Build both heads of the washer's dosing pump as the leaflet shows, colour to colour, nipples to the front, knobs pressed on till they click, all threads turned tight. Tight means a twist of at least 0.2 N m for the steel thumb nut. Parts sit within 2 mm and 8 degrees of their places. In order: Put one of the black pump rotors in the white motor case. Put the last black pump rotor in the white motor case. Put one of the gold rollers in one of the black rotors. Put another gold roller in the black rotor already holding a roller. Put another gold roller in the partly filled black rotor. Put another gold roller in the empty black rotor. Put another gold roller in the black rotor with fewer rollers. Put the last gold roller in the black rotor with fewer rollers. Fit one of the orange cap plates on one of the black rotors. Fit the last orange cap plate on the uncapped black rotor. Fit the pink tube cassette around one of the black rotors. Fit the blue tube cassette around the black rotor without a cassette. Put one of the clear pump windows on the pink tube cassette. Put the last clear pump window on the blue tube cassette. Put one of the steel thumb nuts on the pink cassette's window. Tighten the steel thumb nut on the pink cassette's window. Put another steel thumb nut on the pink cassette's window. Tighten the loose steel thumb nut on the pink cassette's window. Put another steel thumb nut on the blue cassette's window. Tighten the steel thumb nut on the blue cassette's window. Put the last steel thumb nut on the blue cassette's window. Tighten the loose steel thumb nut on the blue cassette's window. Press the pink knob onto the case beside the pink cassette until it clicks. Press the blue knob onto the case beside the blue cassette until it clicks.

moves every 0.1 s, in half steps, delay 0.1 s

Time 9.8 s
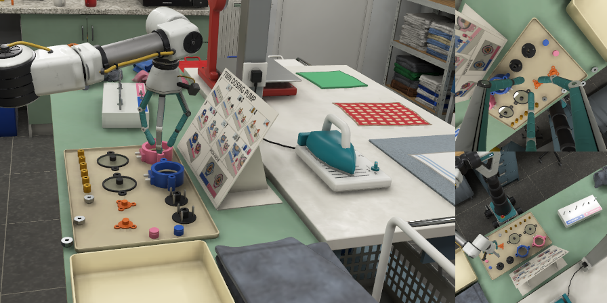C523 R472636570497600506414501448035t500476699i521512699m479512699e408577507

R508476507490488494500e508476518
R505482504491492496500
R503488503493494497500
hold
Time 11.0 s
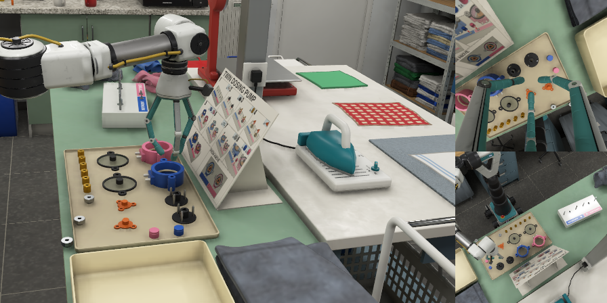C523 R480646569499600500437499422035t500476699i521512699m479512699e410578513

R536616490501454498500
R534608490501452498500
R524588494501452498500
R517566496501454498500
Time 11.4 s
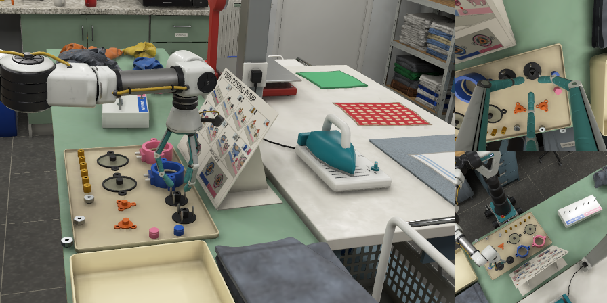C523 R486665567499600500461500408035t500476699i521512699m479512699e411586518

R507538498501468498500
hold
hold
hold
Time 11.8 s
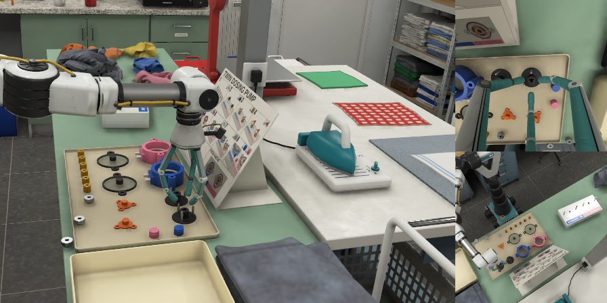C523 R487671567500600500475500403035t500476699i521512699m479512699e411589519

hold
R497510501
R496524500498498499500
R496534500498496499500
R497536501500494500500
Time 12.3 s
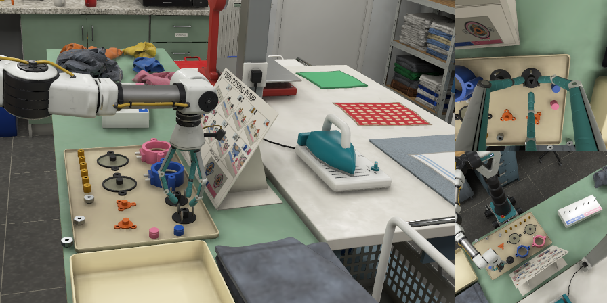C523 R487673567500600500475500403035t500476699i521512699m479512699e411590520

R497534501
R497534503
R497522503
hold
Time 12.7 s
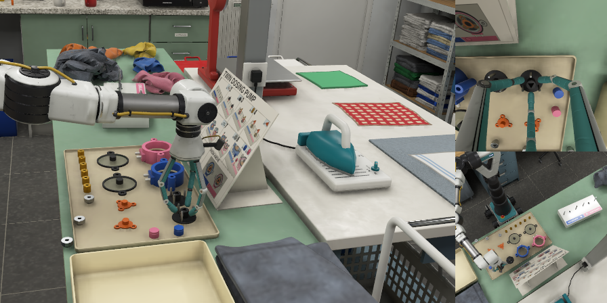C523 R487680567500600500477500403035t500476699i521512699m479512699e411593521

hold
hold
Rt500502500i498499500m502499500
Rt500504500i496498500m504498500
Rt500504500i496498500m504498500
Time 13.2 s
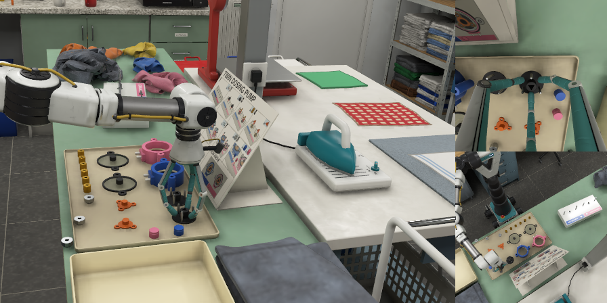C523 R487681567500600500477500403033t500477699i520511699m480511699e411593521

Rt500504500i496498500m504498500
Rt500504500i496498500m504498500
Rt500504500i496498500m504498500
Rt500504500i496498500m504498500
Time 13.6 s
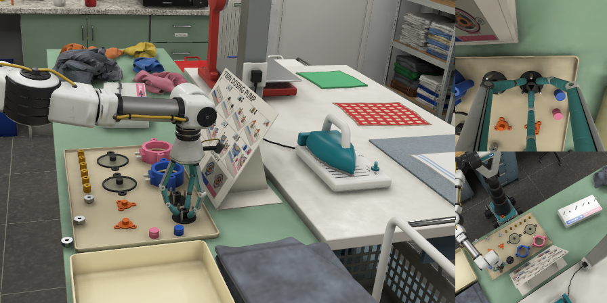C523 R487681567500600500477500403021t500483699i515509699m485509699e411593521

Rt500504500i496497500m504497500
Rt500504500i500499500m500499500
Rt500503499i495497498m505497498
R496494500t500505498i492496497m508496497
R496480500
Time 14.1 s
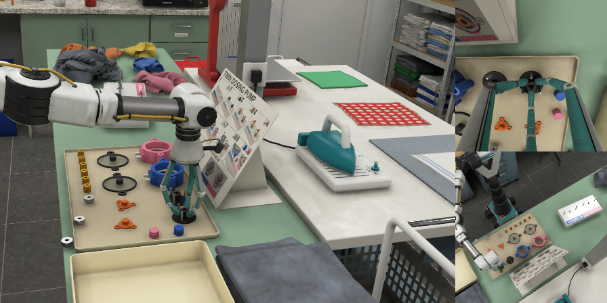C523 R487680567500600500477500403016t500486700i513508700m487508700e411593521

R496458500
R497424501
R497398503
R497386501
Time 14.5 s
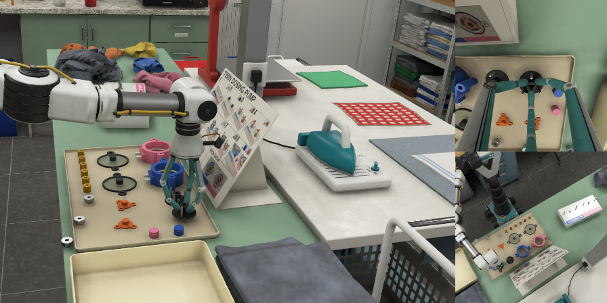C523 R487673567500600500477500403016t500486699i512508699m487508699e411589519

R497392501
R496424500
hold
hold
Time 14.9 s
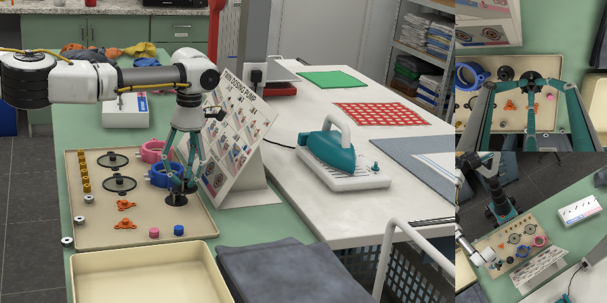C523 R487657567500600501477501403016t500486699i512508699m487508699e412583518

hold
hold
R497496503 B500502501
B502510502
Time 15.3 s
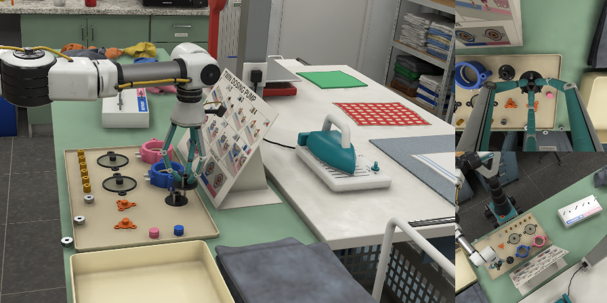C523 R487657567500600500477500403016t500486699i512508699m487508699e412582518

B504521505
R497496507498500499500 B507532508
B508542511
B510551513
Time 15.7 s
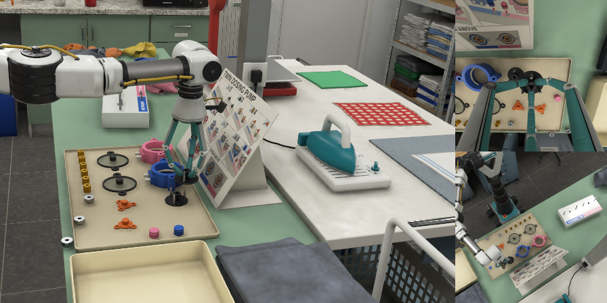C523 R487657582500600501479501402016t500486699i512508699m487508699e413582533

B511559515
B512564516
B512567517
B513568518
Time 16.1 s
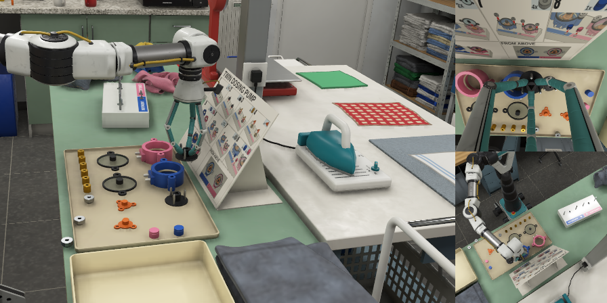C523 R484656618500600500484500401016t500486699i512508699m487508699e412582564

B513569519
B513568518
B512564517
R496496498 B511558515
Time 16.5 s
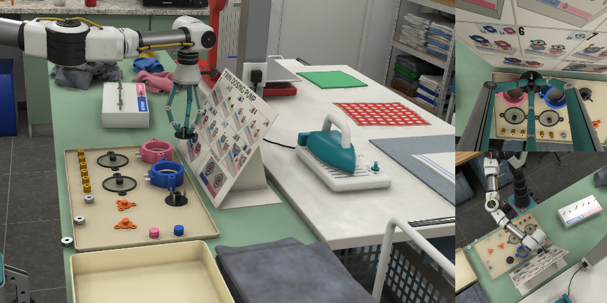C523 R480656655500600500489500401016t500486699i512508699m487508699e411582598

B510551513
B508543511
B506534509
B504523506
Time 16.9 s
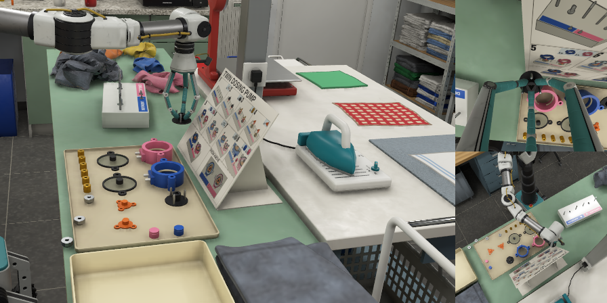C523 R475656680500600500492500400016t500486699i512508699m487508699e408583619

B503511503
hold
hold
hold
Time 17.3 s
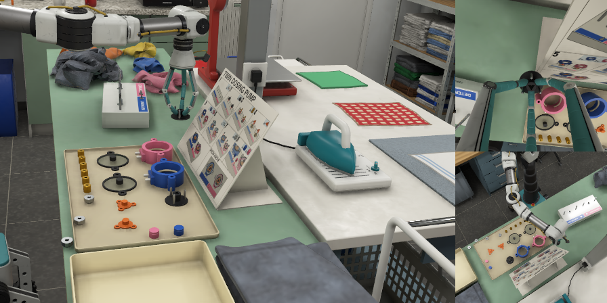C523 R475657683500600500493500400016t500486699i512508699m487508699e408583623

hold
hold
hold
hold
